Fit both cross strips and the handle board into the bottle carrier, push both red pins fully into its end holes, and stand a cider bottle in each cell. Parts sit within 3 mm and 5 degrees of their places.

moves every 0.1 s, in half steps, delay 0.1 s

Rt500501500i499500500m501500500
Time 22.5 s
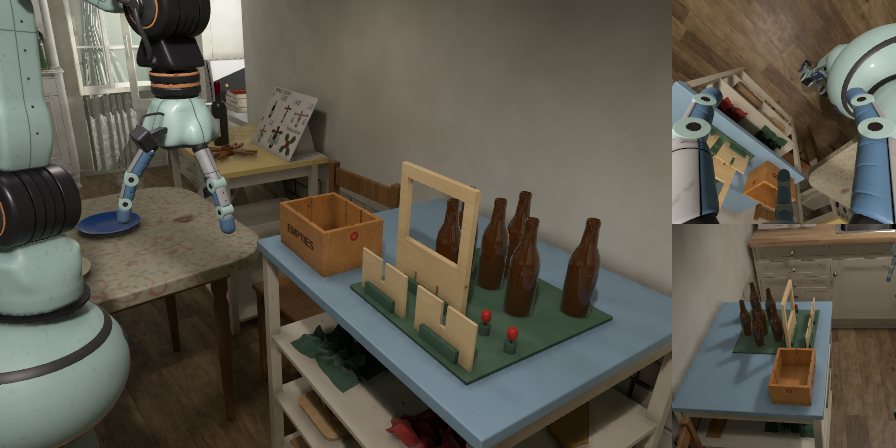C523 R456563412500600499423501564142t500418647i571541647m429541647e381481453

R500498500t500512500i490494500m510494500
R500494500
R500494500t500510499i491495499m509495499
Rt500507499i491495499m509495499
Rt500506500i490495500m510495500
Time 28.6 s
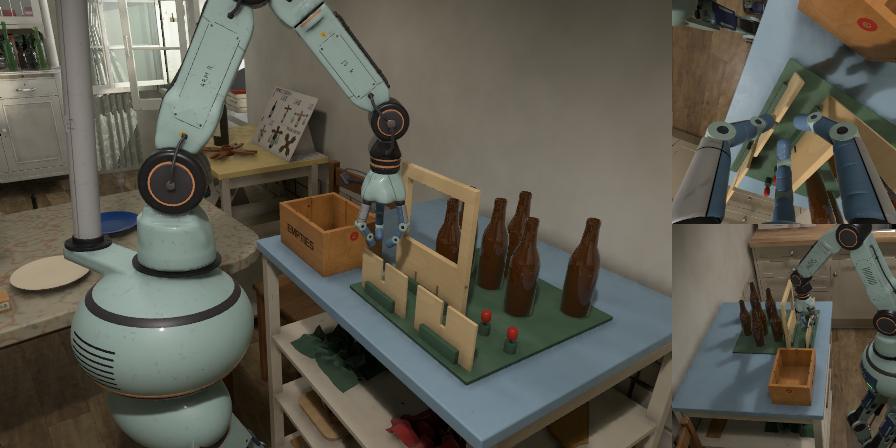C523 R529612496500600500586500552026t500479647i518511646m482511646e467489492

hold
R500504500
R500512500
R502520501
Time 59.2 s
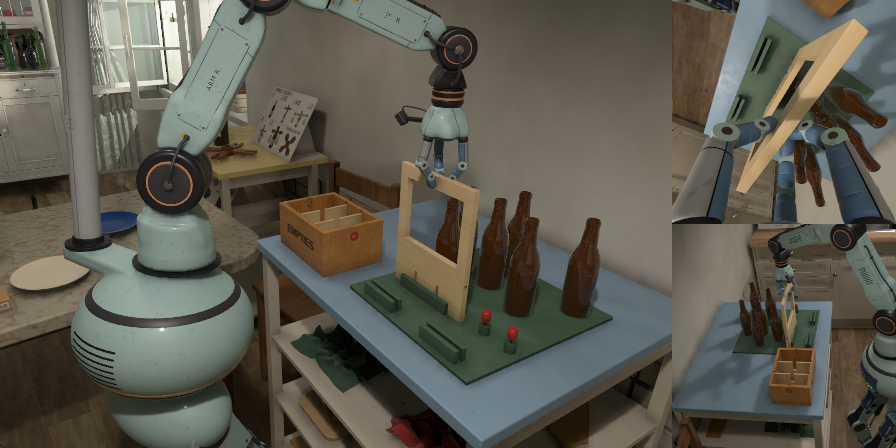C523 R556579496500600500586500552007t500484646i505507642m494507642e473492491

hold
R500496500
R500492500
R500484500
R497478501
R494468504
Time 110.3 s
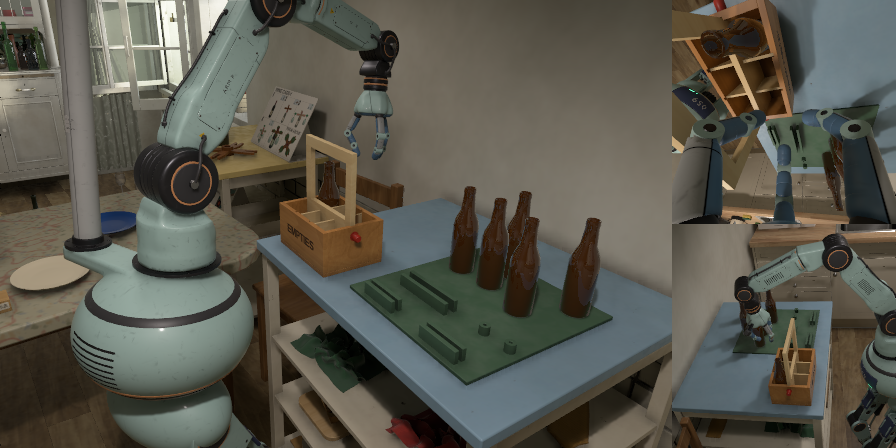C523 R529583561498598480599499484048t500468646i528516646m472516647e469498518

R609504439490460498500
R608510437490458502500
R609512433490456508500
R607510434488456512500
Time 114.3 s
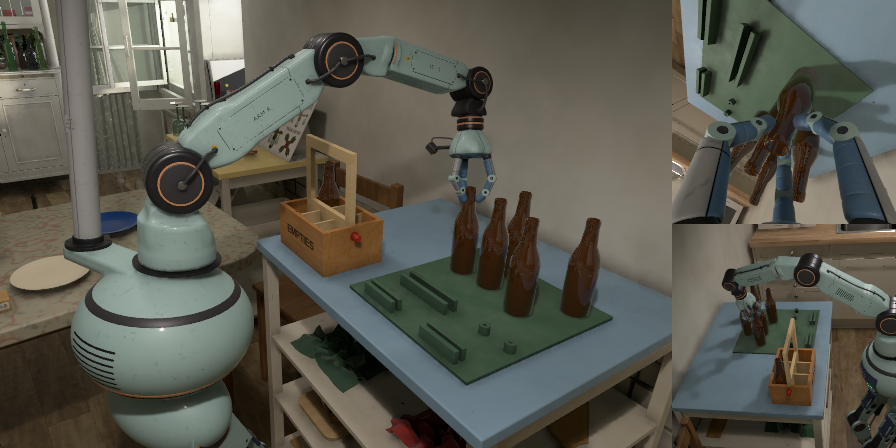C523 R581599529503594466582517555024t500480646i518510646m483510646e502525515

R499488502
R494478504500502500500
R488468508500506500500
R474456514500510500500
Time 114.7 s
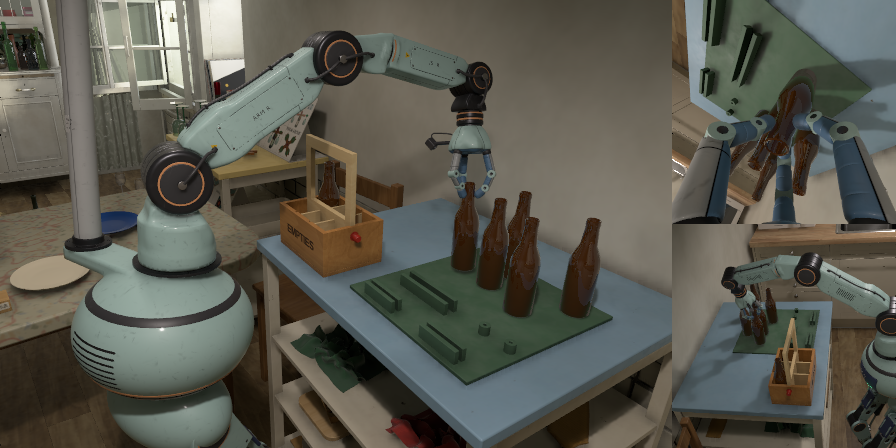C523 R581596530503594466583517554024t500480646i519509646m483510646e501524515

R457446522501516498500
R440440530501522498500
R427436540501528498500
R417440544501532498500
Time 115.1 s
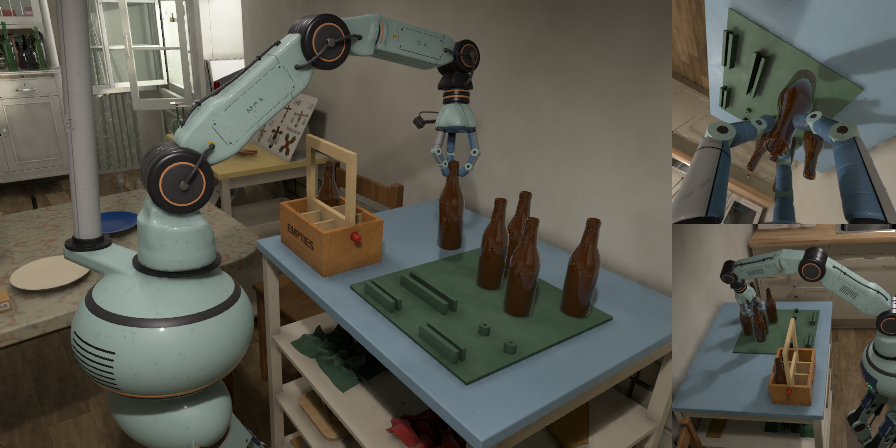C523 R570584535500594467590515542024t500480646i519509646m483510646e495517516

R409442547501534498500
R404446549503538499500
R402452548502542501500
R398460546504544502500
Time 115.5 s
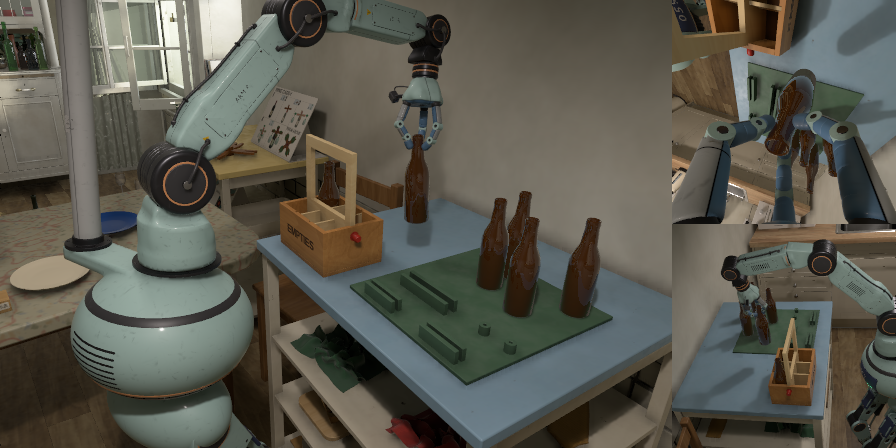C523 R549572546493595469598512516024t500480646i519509646m483510646e483507517

R396468545504546502500
R395476543504548502500t500511495i484494492m513492493
R399486540504548502500
R410494534504544502500
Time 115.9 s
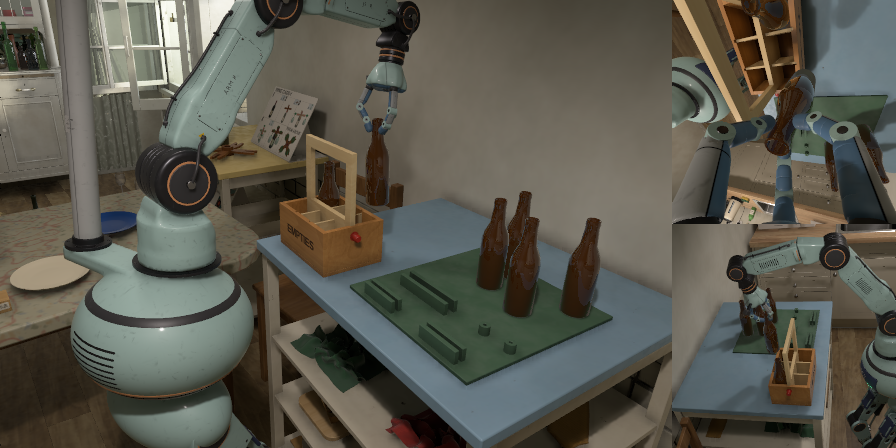C523 R526566555484596476598512482024t500480646i518510646m483510646e472498516

R427502526504536502500
R445508519504528502500
R466512513502518501500
R484514506501510503500
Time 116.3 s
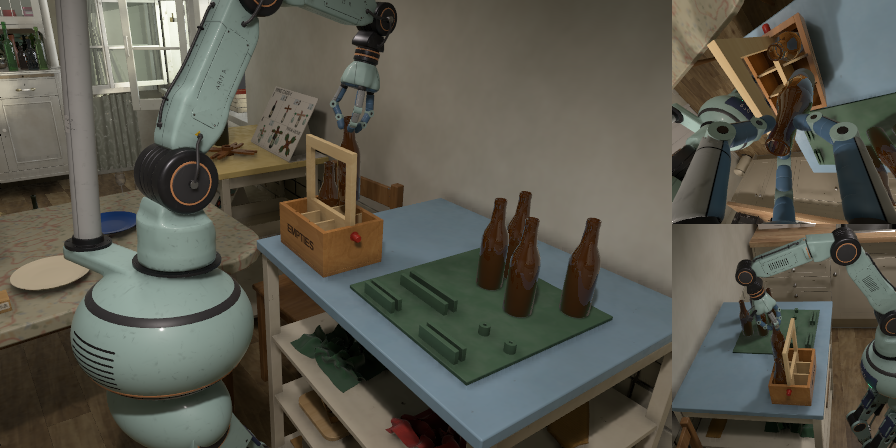C523 R512567561479596483590513459024t500480645i518510646m483510646e463493513

R494512504
R499508502
R500506500
hold
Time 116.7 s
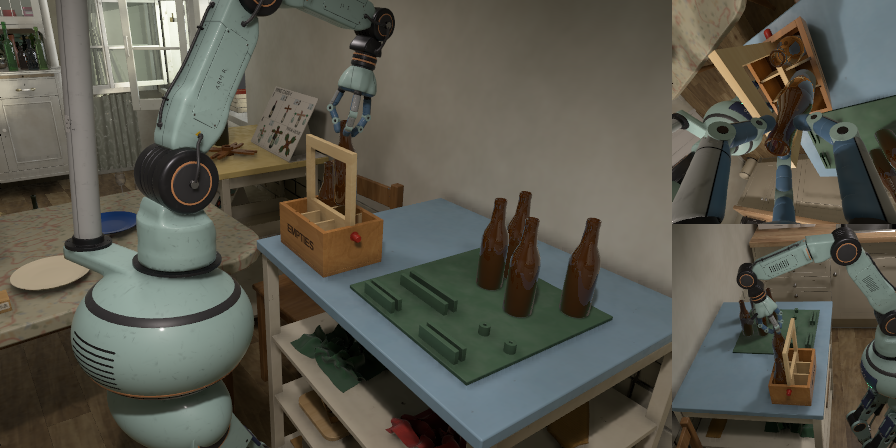C523 R510569562477596484589514457024t500480645i518510646m483510646e463493513

hold
R500500500
hold
hold
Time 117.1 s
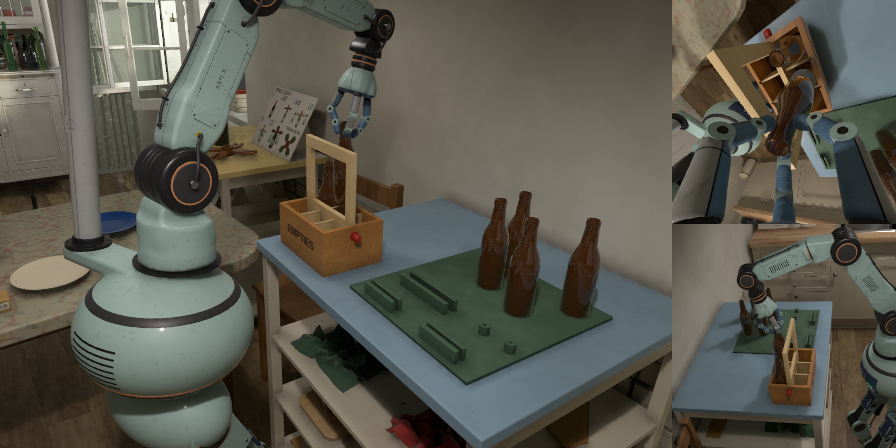C523 R510570561477596484589514457024t500480645i518510646m483510646e463493513

Ri485492492m514493493
hold
hold
R498500499
R499502497
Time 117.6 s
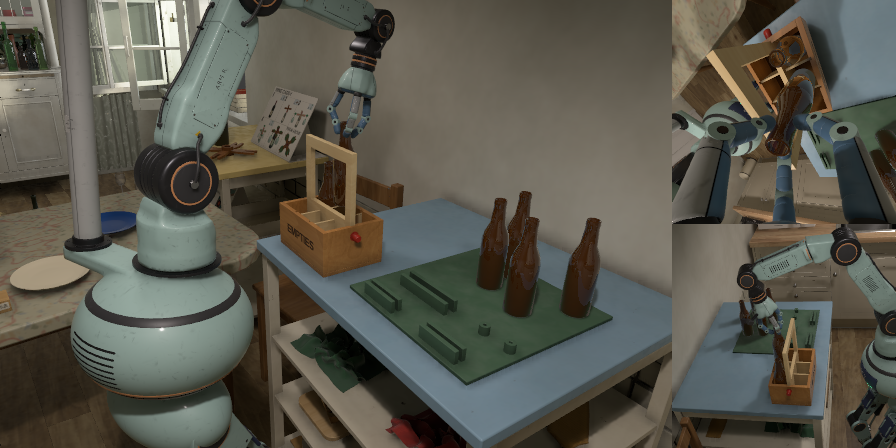C523 R510570561477596484589514457024t500480645i518510646m483510646e463493513

R497508497502500501500
R497514497
R497520497502500501500
R498526499
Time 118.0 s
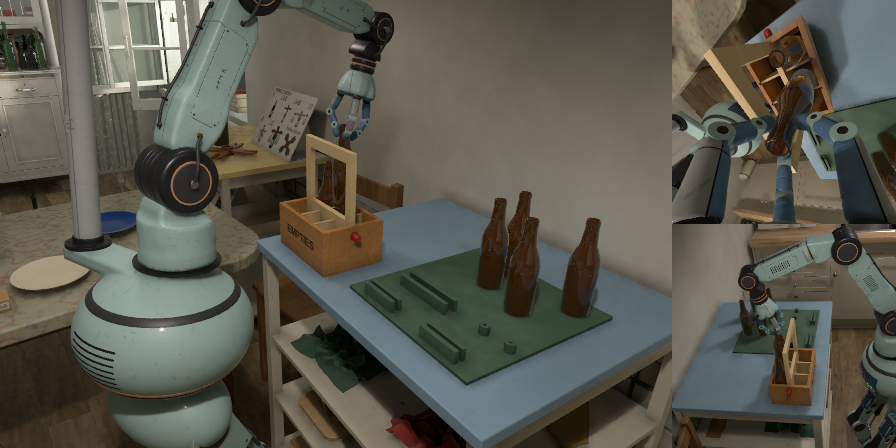C523 R510572561477596485589515457024t500480645i518510646m483510646e463493513

R500532500
R500540500
R500546500
R498554499
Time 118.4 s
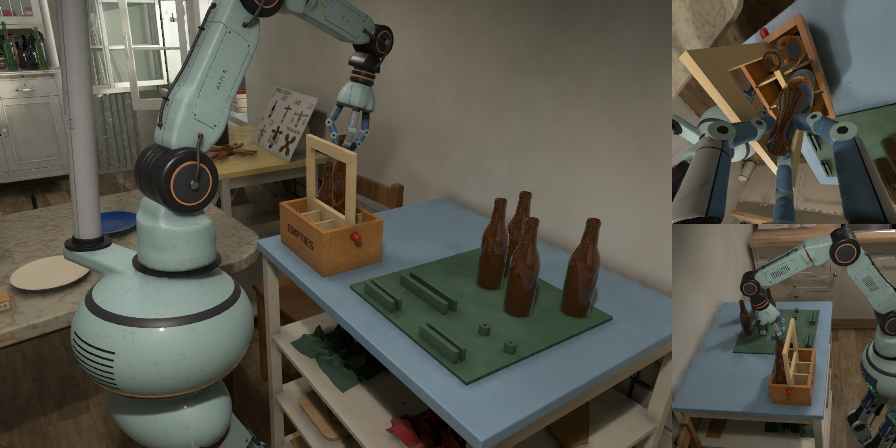C523 R509579561476596485589515457024t500480645i518510646m483510646e464494514

R500556500
R500554500
R500548500
R500538500
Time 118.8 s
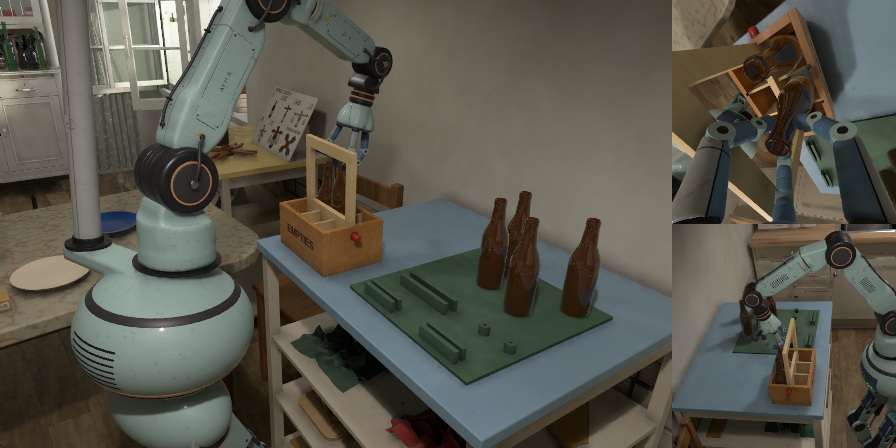C523 R509592561476596485589516457024t500480645i518510646m483510646e467496516

R500526500
R500518500
R500510500
R500504500t500508496i488494494m510494495
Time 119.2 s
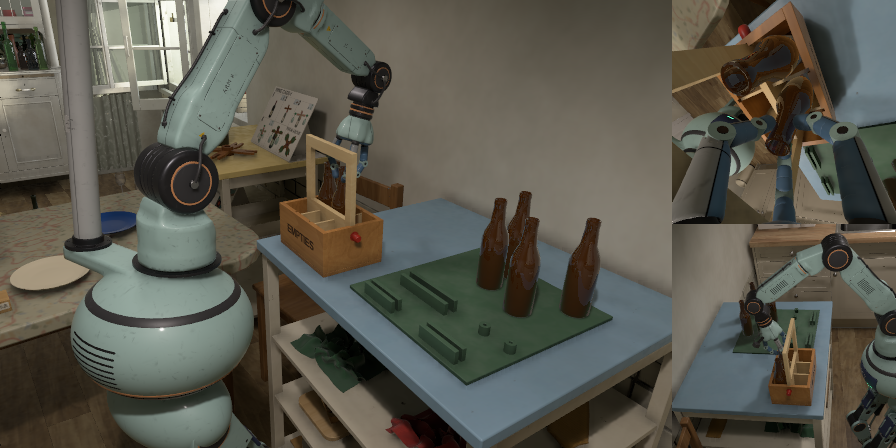C523 R509599561476596485589515457024t500480645i518510646m483510646e468498518

R500502500t500503499i496498498m503498499
Rt500499500i501501500m499501500
Rt500497500i503502500m498502500
Rt500495500i504502500m496502500
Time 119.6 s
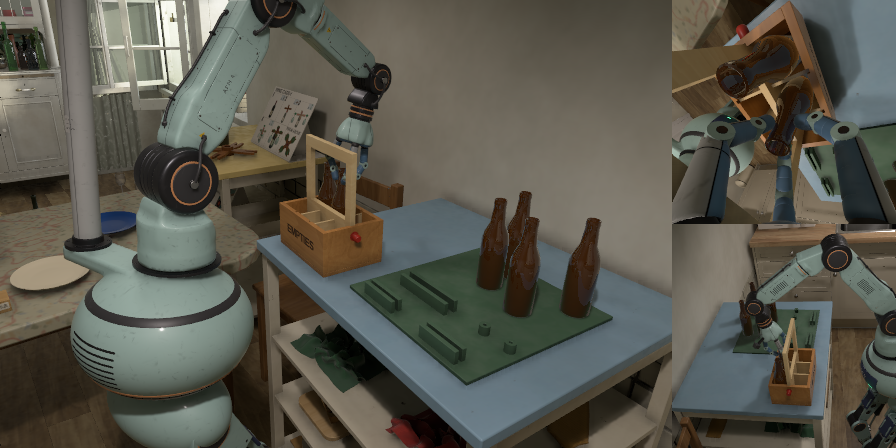C523 R509599561476596485589515457027t500479646i520511646m482511646e469498518

Rt500493500i505503500m494503500
Rt500495501
hold
hold
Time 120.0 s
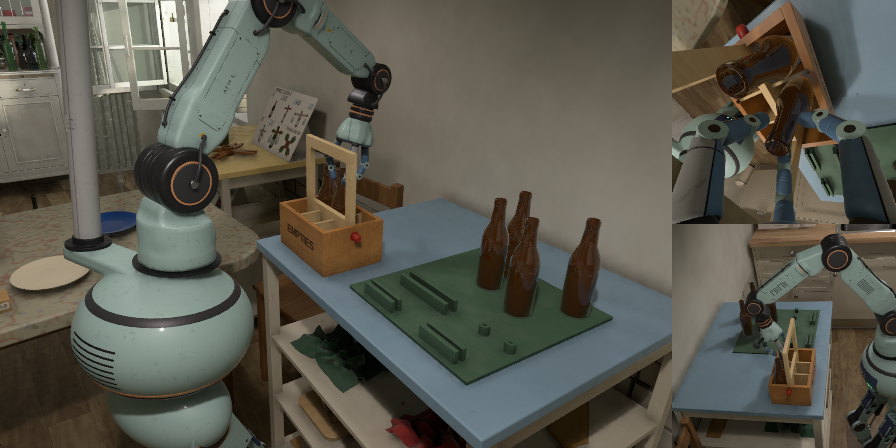C523 R510599561476596485589515457039t500472646i524514646m476514646e469498518

hold
R500492500
R502482501
R504466502
R508454501500498500500t500496500i503502500m496502500
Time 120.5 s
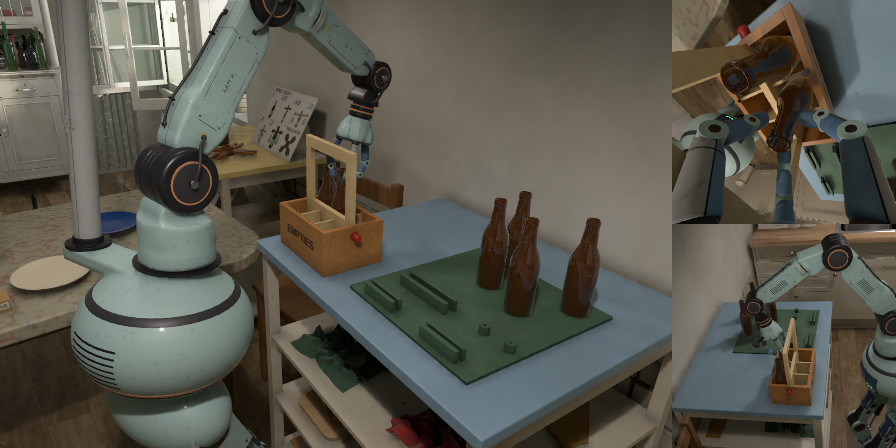C523 R510598561476596486589515457041t500472646i525514646m476514646e468498518

R520452494501488498500
R538458484500476496500
R560472468498460490500
R580486453495444487500t500499500
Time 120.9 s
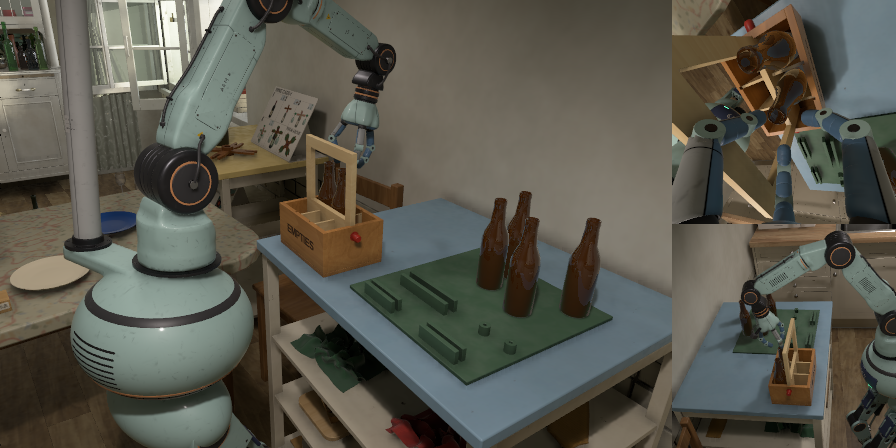C523 R514588559480597484593514466048t500468646i528516646m472516646e467496516

R593494443493438486500
R598498439493438486500
R600496440492440488500
R598496439491444491500
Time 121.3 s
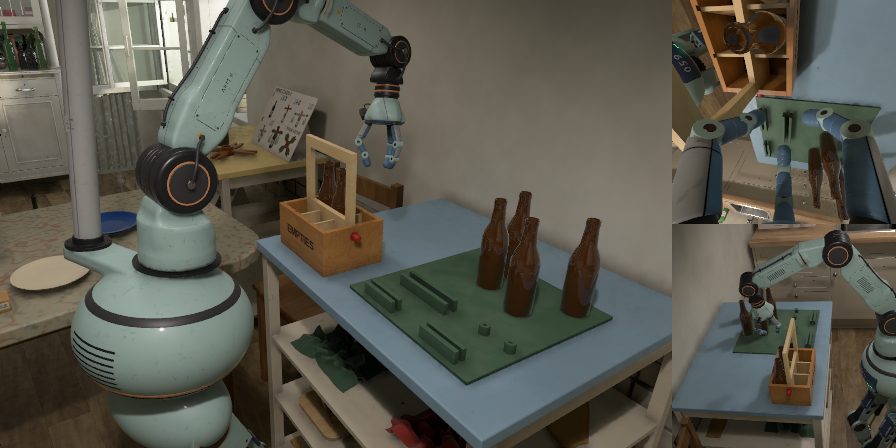C523 R535585547498597475600504509049t500468646i528516646m472516646e470497514

R598500434492448494500
R598500432491454496500
R598500434491460500500
R599500435492462503500
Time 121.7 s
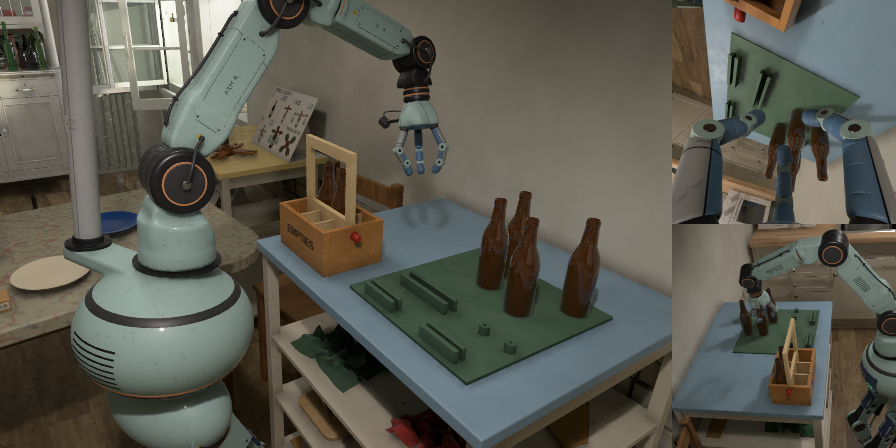C523 R556584533513595471589502546049t500467646i528516646m472516646e477499511

R603500437493466506500
R603498437491472509500
R599500441493476510500
R588504450495480511500
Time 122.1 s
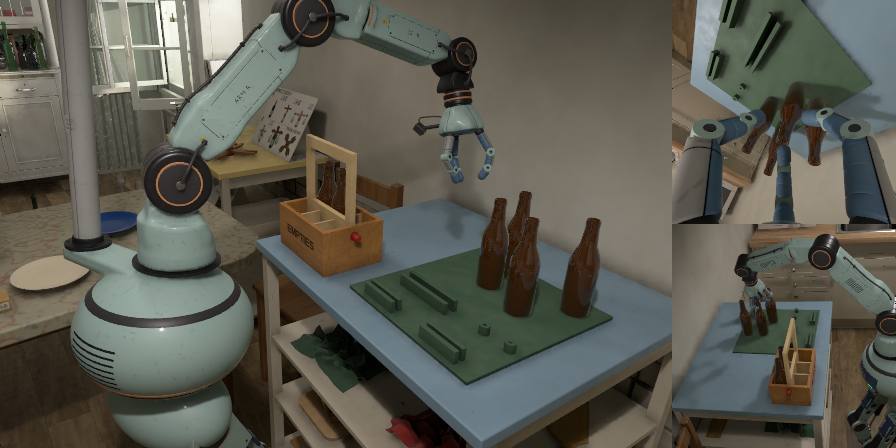C523 R578584519514594469574510566049t500467646i528516646m472516646e490508508

R564510465497486507500
R540516479498492504500
R518512490497496501500
R505506498
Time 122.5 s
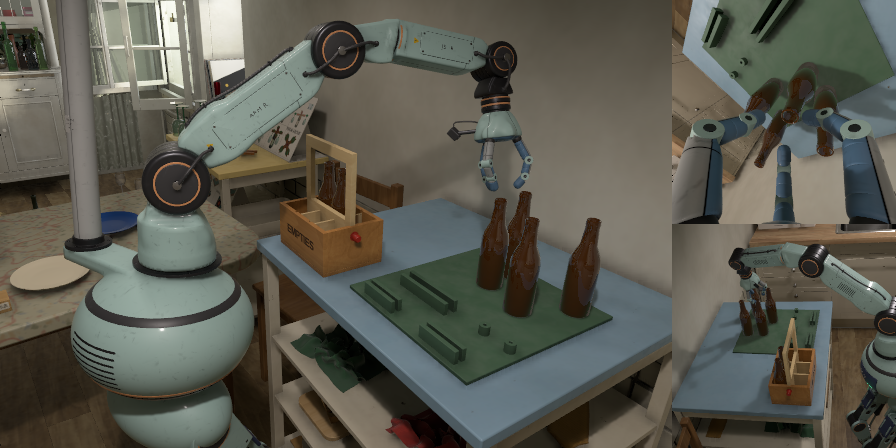C523 R593585511511594468566517573049t500467646i528516646m472516646e503521505

hold
R499502502
hold
hold
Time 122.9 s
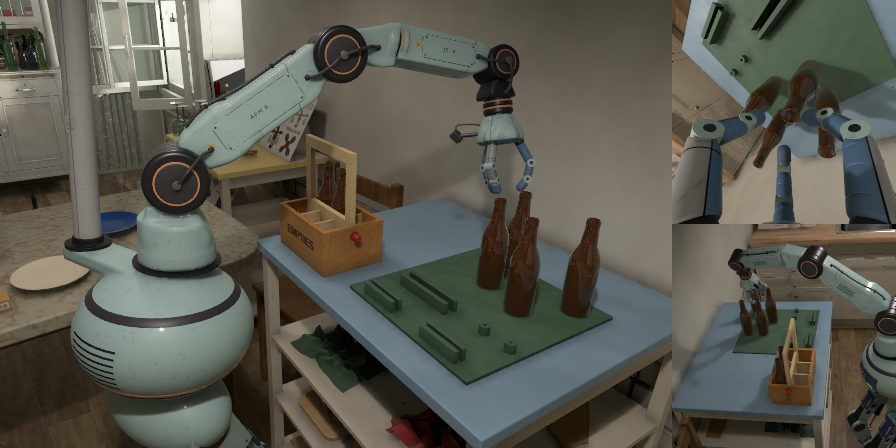C523 R594586511512594468565517574049t500467646i528516646m472516646e503522506

R500506500
R500516500
R498528499
R498536499
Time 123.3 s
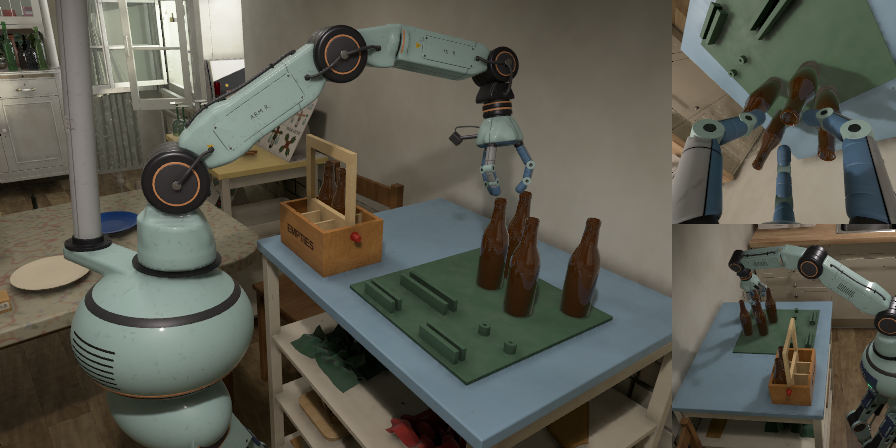C523 R593588511512594468565517574049t500467646i528516646m472516646e503522506

R500538500
R500540500
R500532500
R500520500
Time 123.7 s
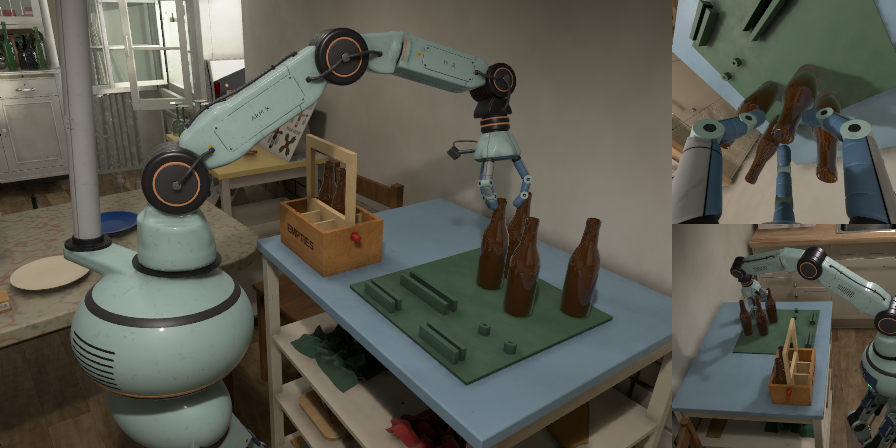C523 R593596511512594467565517574049t500467646i528516646m472516646e504523506

hold
R500502500
Rt500505500i495498500m504498500
Rt500511500i490495500m509495500
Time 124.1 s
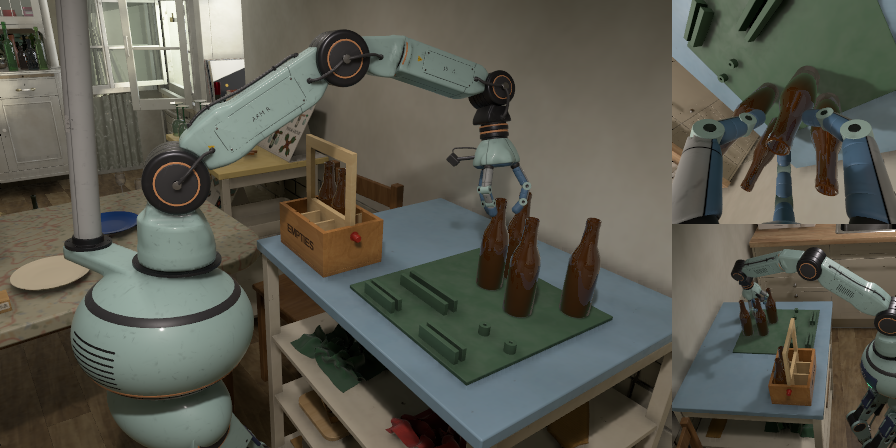C523 R593599511512594468565517574049t500467646i528516646m472516646e505523506

Rt500511500i490494500m509495500
Rt500512500i490494500m510494500
Rt500505500i494496500m510494500
Rt500501500i499499500m501499500
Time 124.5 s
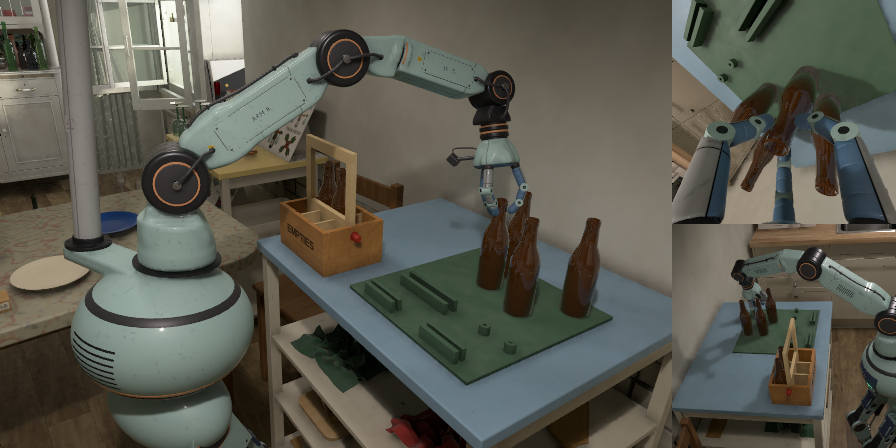C523 R593599511512594468565517574027t500479647i519511647m480511646e504523506

Rt500505497i493496496m505497496
Rt500510494i487493492m511494493
Rt500510495i488493493m510494494
Rt500508496
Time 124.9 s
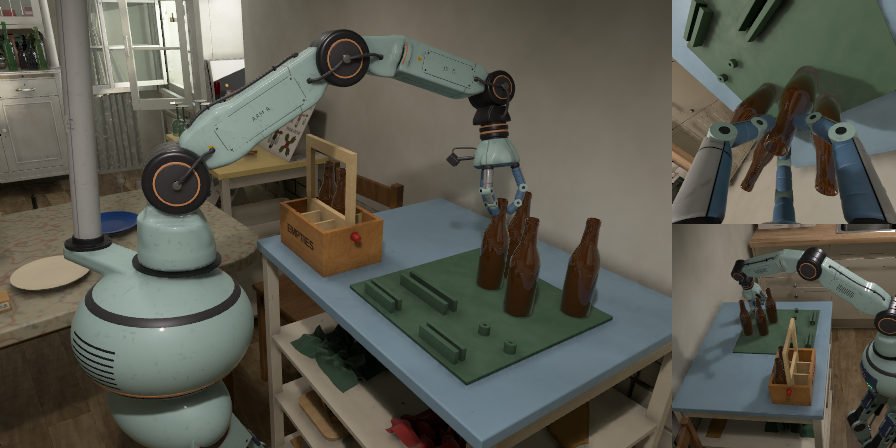C523 R593599511512594468565517574024t500480646i517510646m482511646e505523506

Rt500508497i490494495
hold
hold
R499494502
R497488501
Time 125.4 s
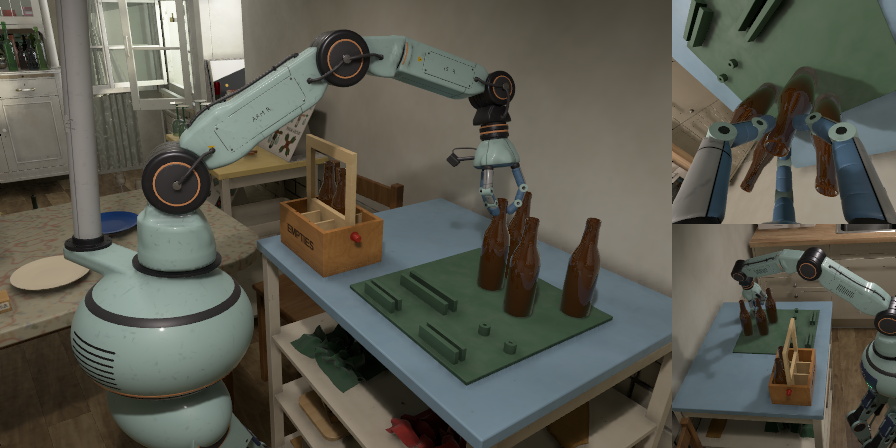C523 R593599511512594468565517574024t500480646i517510646m482511646e505524506

R492478503500504500500
R486470507500508500500
R470458513500516500500t500509496i489493494m510493495
R452450520502524501500t500510495i487493493m512492494
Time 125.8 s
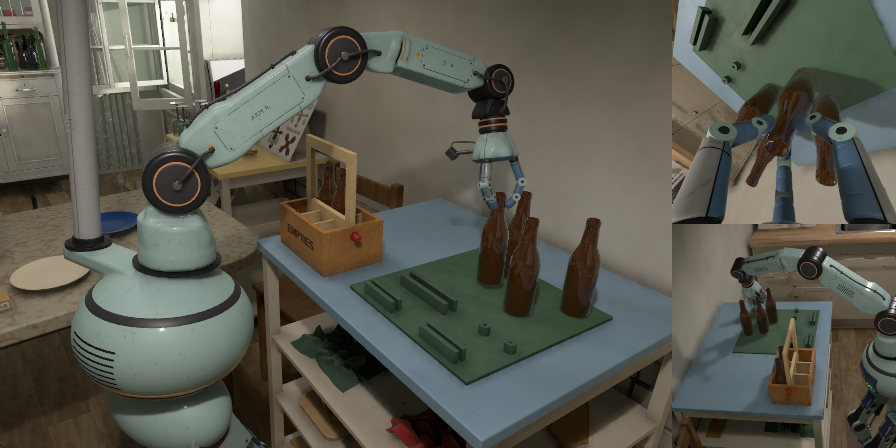C523 R592595511511594467567517572024t500480646i517510646m482511646e503522507

R430446528503534499500t500512495i486492493m513492494
R415448532501544498500i485491492m514491493
R405450536500548500500t500512495
R400454541502550501500
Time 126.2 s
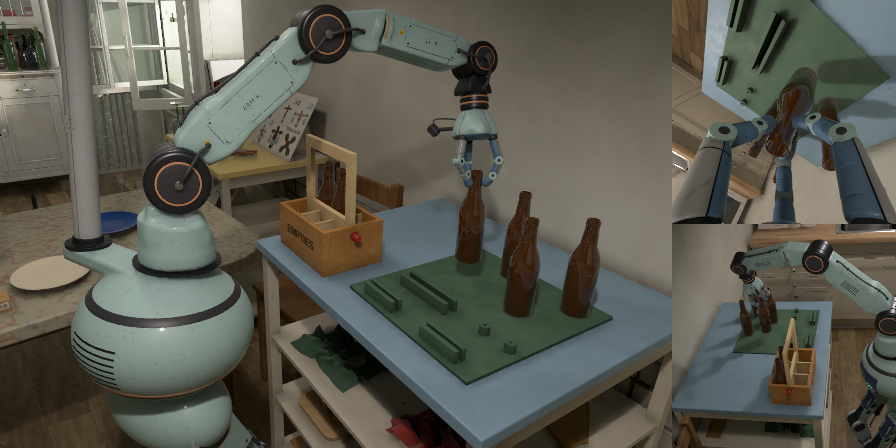C523 R577584517504594467584515553023t500481646i517510646m482511646e494512508

R397456544502552501500
R398458546502554501500
R398460551504554502500
R398464555504552502500
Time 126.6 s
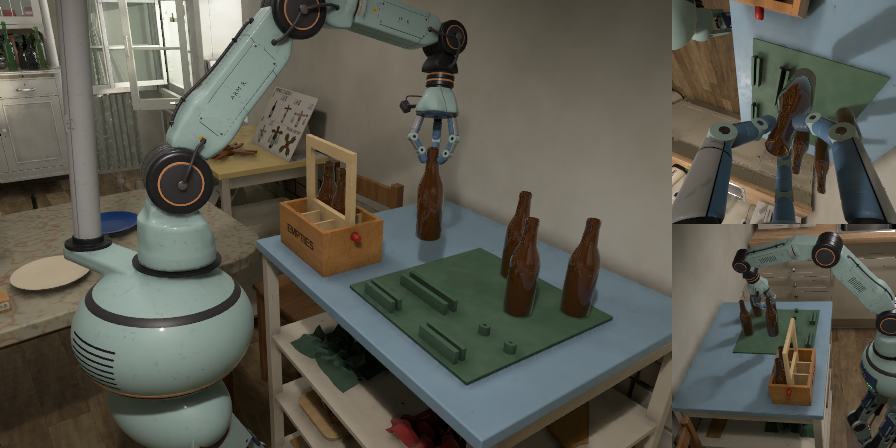C523 R555575526493595469598513517023t500481646i517510646m482511646e482502509

R400468556504552502500
R405474556504552502500
R416482550504546502500
R429490540502538501500
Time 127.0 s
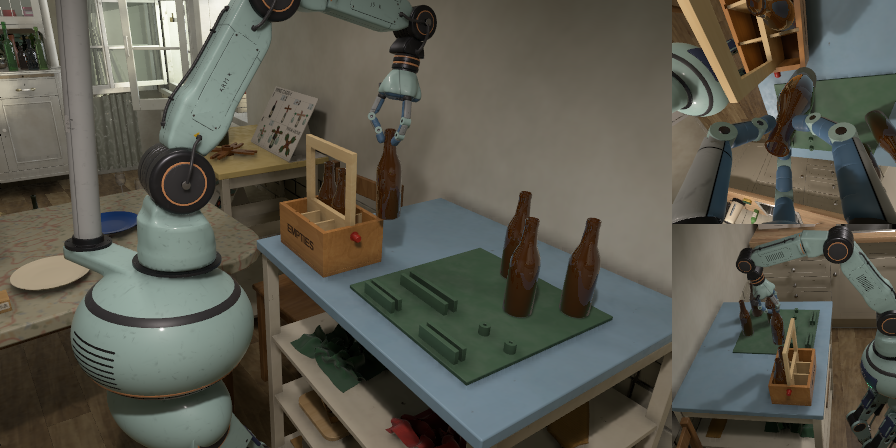C523 R532568539482596477597513479023t500481646i517510646m482511646e470495508

R447498529502530501500
R467506520502520501500
R484510510502510501500
R494510504
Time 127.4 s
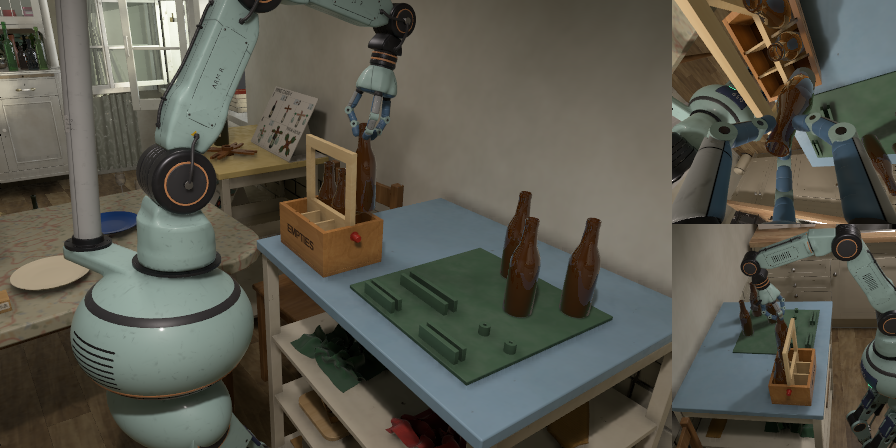C523 R520567546478596483590513458023t500481646i517510646m482511646e464492507

R500508500
R500506500
hold
R500500500
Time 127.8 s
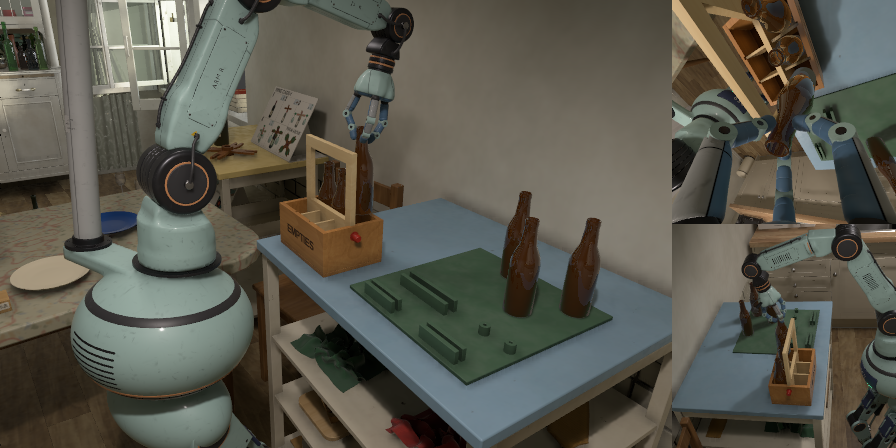C523 R520570546478596484589513457023t500481646i517510646m482511646e464492507

R500500500
hold
hold
R498500499499500502500
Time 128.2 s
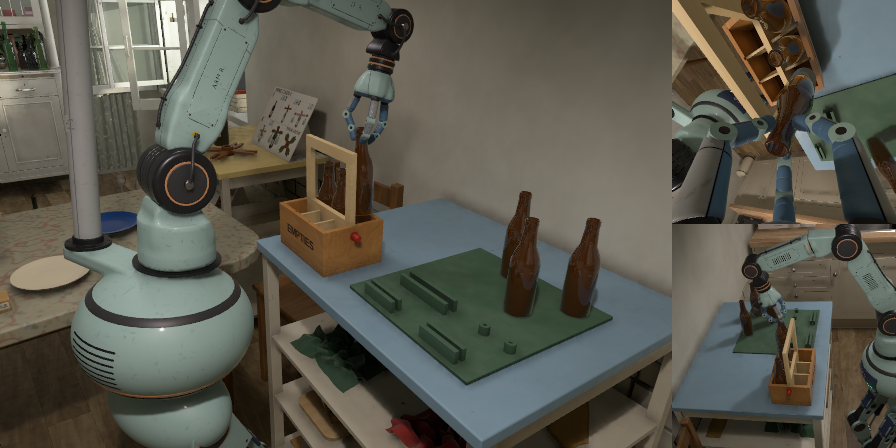C523 R520570546478596484589514457023t500481646i517510646m482511646e464492507

R498504499
R498508499499500502500
R498514499498500504500
R498520499
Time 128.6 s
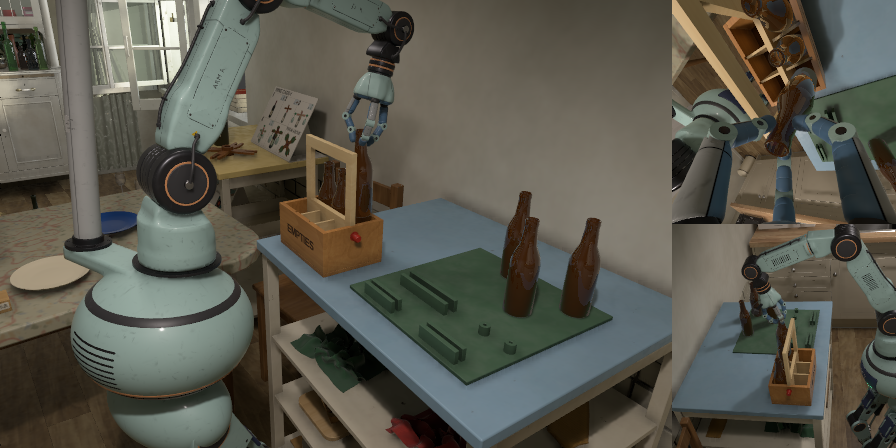C523 R519571546476596483589515457023t500481646i517510646m482511646e465492508

R498526499499500502500
R498534499m513490492
R500540500
R500548500
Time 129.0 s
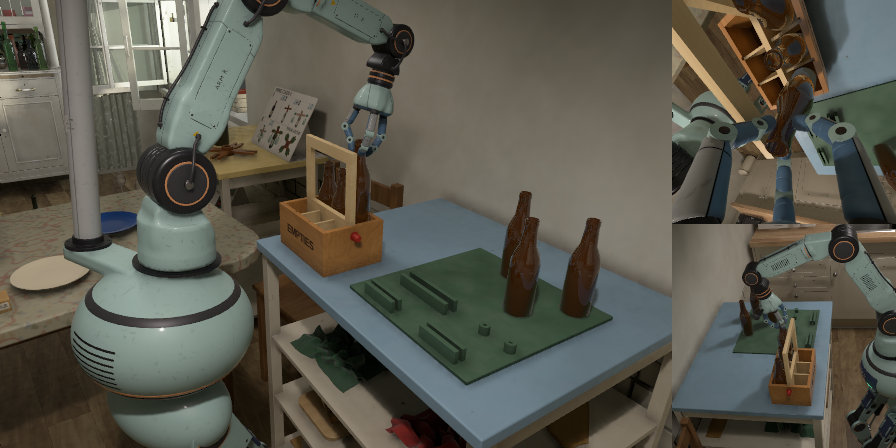C523 R519578546475595483589516457023t500481646i517510646m482510646e467493509

R500554500
R500556500
R500554500
R500548500
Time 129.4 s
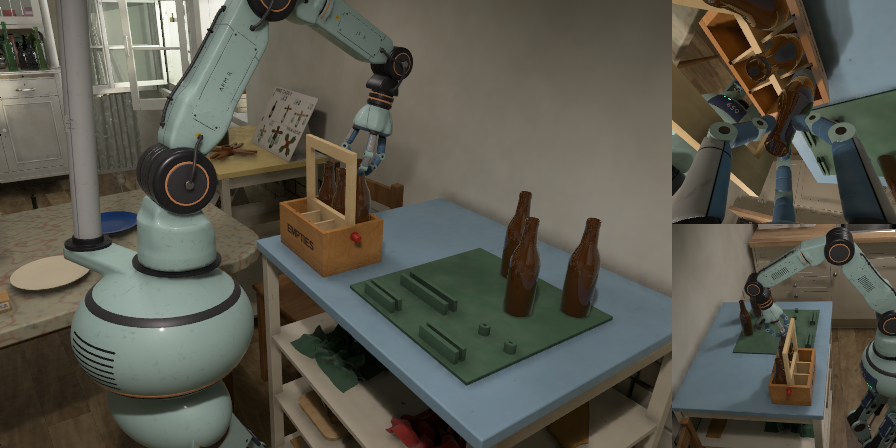C523 R519590546475595483589516457023t500481646i517510646m482510645e469495511

R500540500
R500528500
R500518500
R500508500
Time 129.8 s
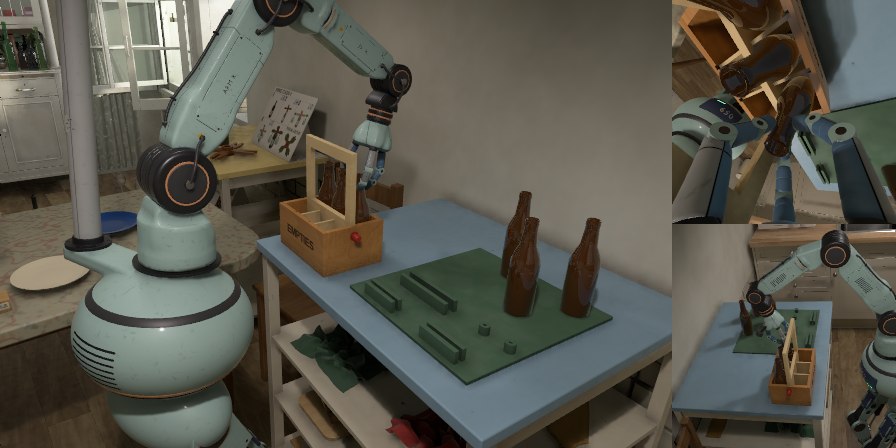C523 R519599546475595483589516457023t500481646i517510646m482510645e472498513

R500504500t500509496i489493495m510492495
R500502500t500503499i496498499m504497499
Rt500499500i501501500m499501500
Rt500497500i503501500m498502500
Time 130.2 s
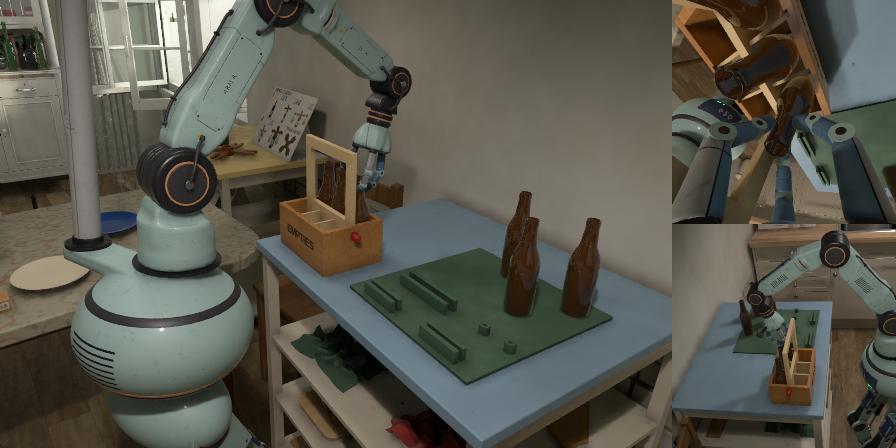C523 R519599546475595483589516457025t500480646i517510646m481510646e473498514

Rt500495500i504502500m496502500
Rt500492500i507504500m494504500
Rt500494500i505503500m494504500
Rt500497500m497502500
